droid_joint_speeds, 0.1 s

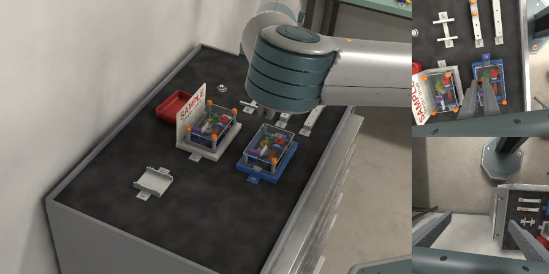R joints -41 137 78 106 -50 101 -116, 471 -224 416, 0 0 -100, 0 100 0, 128. L joints 112 52 -115 124 -83 76 -16, 497 263 103, 0 -1 -100, -100 -9 0, 10. Torso joints 790. Base. Camera 121 1153 858, 38 -65 -66, -85 -53 3

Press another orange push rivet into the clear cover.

[0.00, 0.00, 0.00, -0.01, 0.00, 0.00, 0.00, 0.00, 0.02, 0.43, -0.03, -0.11, -0.06, 0.14, -0.51, 1.00, 0.000, 0.000, 0.000, 0.00]
